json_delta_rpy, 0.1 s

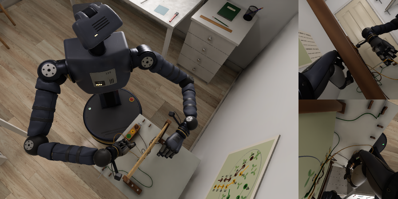R 453 81 853, -29 93 -23, -9 -27 -96, 0, tips 18 37 107, 20 51 108, 6 45 65, -10 42 57, -22 41 52. L 542 175 903, 35 -68 -65, -38 53 -76, 8, tips 18 -31 106, 18 -64 108, 6 -43 74, -10 -40 66, -22 -39 59. Base. Camera 645 14 1791, -40 20 -89, 28 96 9

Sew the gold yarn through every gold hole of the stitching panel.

{"right": {"position": {"x": 2.8, "y": 0.5, "z": 1.1}, "rotation": {"roll": 0.7, "pitch": -1.3, "yaw": -2.0}}, "left": {"position": {"x": 2.5, "y": -5.8, "z": -3.9}, "rotation": {"roll": -1.1, "pitch": 1.4, "yaw": -3.0}}}
